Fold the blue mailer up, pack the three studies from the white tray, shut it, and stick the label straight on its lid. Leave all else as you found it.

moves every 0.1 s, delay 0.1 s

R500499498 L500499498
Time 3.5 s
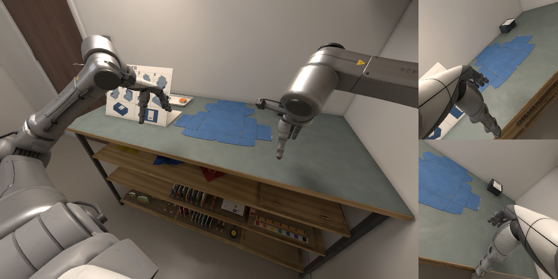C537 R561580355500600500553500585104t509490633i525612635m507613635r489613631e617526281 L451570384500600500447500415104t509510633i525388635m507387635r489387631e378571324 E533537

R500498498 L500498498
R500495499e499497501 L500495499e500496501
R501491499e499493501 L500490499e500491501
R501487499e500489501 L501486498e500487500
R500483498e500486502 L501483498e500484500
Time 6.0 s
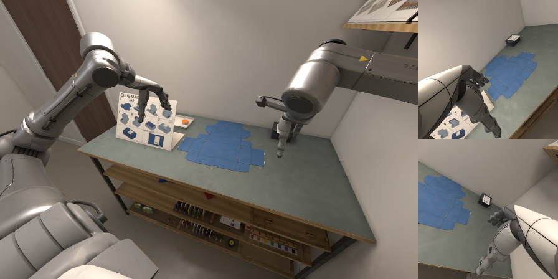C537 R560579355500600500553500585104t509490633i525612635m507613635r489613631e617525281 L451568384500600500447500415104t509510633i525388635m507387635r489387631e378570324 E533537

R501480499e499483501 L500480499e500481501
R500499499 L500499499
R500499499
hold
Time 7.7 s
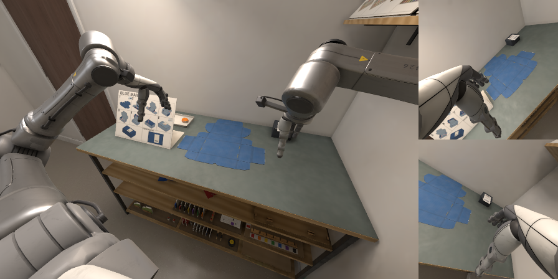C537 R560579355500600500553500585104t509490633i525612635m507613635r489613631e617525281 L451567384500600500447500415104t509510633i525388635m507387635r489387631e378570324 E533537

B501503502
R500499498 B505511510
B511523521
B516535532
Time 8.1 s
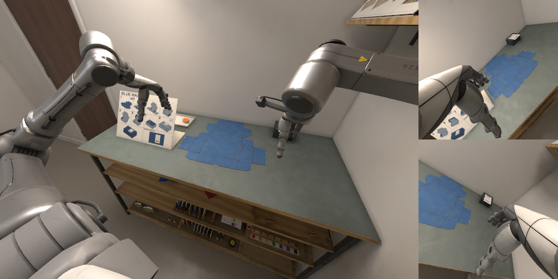C537 R560579356500600500553500585104t509490633i525612635m507613635r489613631e616526282 L450567384500600500447500415104t509510633i525388635m507387635r489387631e377570325 E533537

B520545540
B522551546
B524555549
R499498496500500500500 B524555549
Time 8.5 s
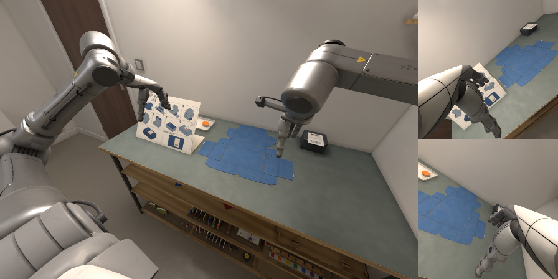C537 R560579356500600499553500585104t509490633i525612635m507613635r489613631e616525281 L450568384500600500447500415104t509510633i525388635m507387635r489387631e377570324 E533537

B522552547
B519545542
R502498496 B516537534
B512526524
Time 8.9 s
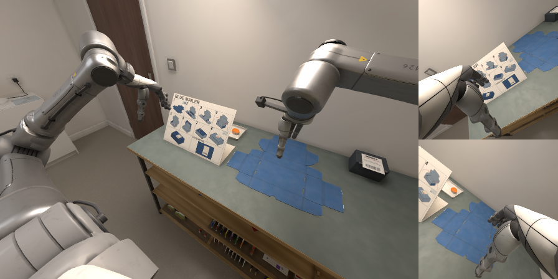C537 R560579355501600499553501585104t509490633i525612635m507613635r489613631e618525279 L451568383500600499447500415104t509510633i525388635m507387635r489387631e379570323 E533537

B507514513
hold
hold
hold
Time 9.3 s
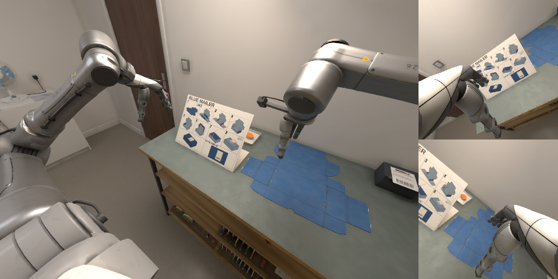C537 R561579354500600499553500585104t509490633i525612635m507613635r489613631e619525279 L452568383500600500447500415104t509510633i525388635m507387635r489387631e379569323 E533537

hold
hold
hold
hold
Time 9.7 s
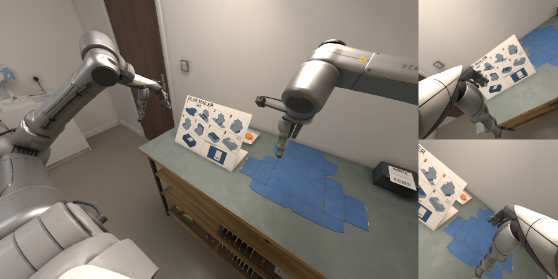C537 R560579355500600499553501585104t509490633i525612635m507613635r489613631e617525281 L451567384500600500447500415104t509510633i525388635m507387635r489387631e378570324 E533537

hold
R501498497
R500495499e498497502 L500495499e500495500
R499488499e498490502 L499488499e500488500
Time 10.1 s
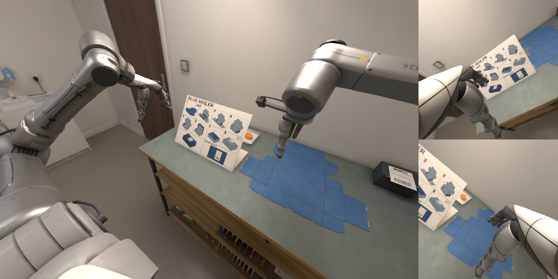C537 R560579355500600499553500585104t509490633i525612635m507613635r489613631e617525281 L451567384500600500447500415104t509510633i525388635m507387635r489387631e378570324 E533537

R499480499e499483502 L499480498e501481501
R500474498e499478501 L500474498e501476502
R501472497e499476500 L501471498e501473502
R501475498e499478501 L501475498e501475501
